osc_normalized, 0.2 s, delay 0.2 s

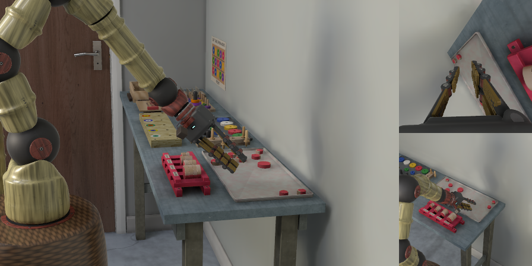R 561 -103 97, 59 -46 -67, -35 61 -72, 30. Base. Camera -275 -1408 600, 47 84 -27, 88 -48 1

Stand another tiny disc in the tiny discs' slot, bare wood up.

[0.090, -0.076, -0.027, 0.374, -0.101, -0.536, 0.54, 0.000, 0.000, 0.000]
